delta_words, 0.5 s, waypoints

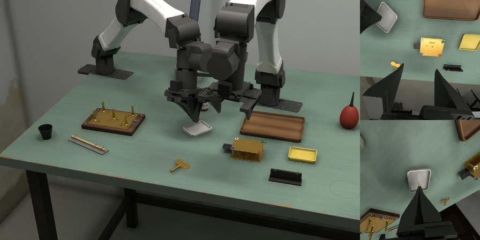R 36 703 1251, -5 95 -30, 71 -18 -68, 1. L 127 608 1113, -4 100 -1, 90 3 -43, 75. Camera 742, -1 49 87, 100 1 0

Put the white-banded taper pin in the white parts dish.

R left 2 down 20 near 3 tipaway 0 open 12 L right 0
